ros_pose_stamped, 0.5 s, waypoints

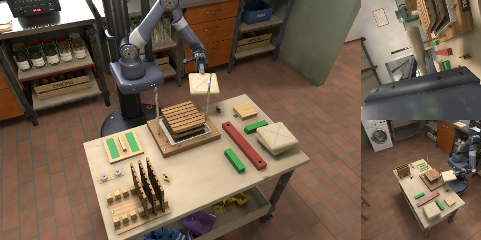R 409 300 202, 92 -36 -15, -14 4 -99, 24. Base. Camera 1467 -333 1055, -64 31 -70, 42 91 1
pose: {position: {x: 0.4089, y: 0.3004, z: 0.2020}, orientation: {x: -0.431, y: 0.623, z: -0.541, w: 0.366}}
gripper: {position: 0.0244}
base: {forward: 0.0000, left: 0.0000, turn_left: 0.000}

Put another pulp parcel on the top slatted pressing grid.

pose: {position: {x: 0.4133, y: 0.1924, z: 0.2386}, orientation: {x: -0.404, y: 0.602, z: -0.558, w: 0.403}}
gripper: {position: 0.0000}
base: {forward: 0.0002, left: 0.0001, turn_left: 0.000}
